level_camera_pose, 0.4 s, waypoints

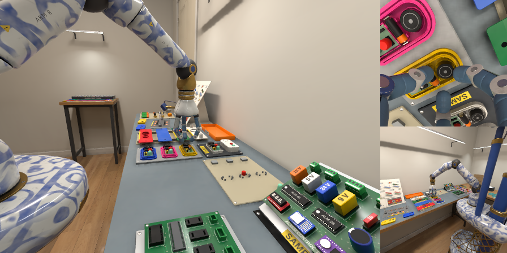R -11 214 632, 1 100 0, 72 -1 69, 26, tips 0 -21 147, 18 11 147, -19 11 147. Base. Camera 265, 0 26 97, 100 -2 0
R497553408501600500572499569026t500500500i500500500m500500500 B500500500

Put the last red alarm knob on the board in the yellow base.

R512550391501600501592499539016t500505499i494496498m505497498
